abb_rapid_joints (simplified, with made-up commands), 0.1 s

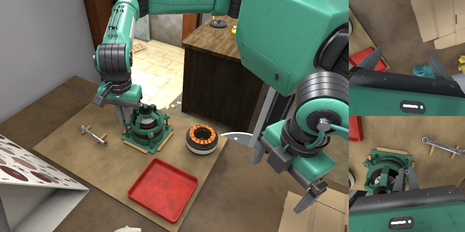R joints 92 19 -92 84 92 -89 -167, 634 -33 922, 0 0 -100, 79 -61 0, 9. L joints 98 75 -82 124 101 -102 50, 441 369 1014, 0 0 -100, 0 100 0, 110. Torso joints 566. Base. Camera 754 502 1446, -35 -63 -69, -89 46 2
T_ROB_R: MoveAbsJ [92.3,18.8,-92.5,83.8,92.3,-88.5,-167.3], v10, fine, tool0;
T_ROB_R: g_MoveTo 9.2;
T_ROB_L: MoveAbsJ [98.1,75.2,-82.3,123.9,100.5,-101.7,49.9], v10, fine, tool0;
T_ROB_L: g_MoveTo 110.0;
Set_torso [566.5];
Set_base [0.0,0.0,0.0];

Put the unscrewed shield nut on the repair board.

T_ROB_R: MoveAbsJ [93.1,18.6,-92.9,83.4,93.1,-88.5,-163.4], v40, fine, tool0;
T_ROB_R: g_MoveTo 7.9;
T_ROB_L: MoveAbsJ [98.0,75.3,-82.4,124.1,100.3,-101.4,49.9], v10, fine, tool0;
Set_torso [568.4];
Set_base [0.1,0.0,0.0];
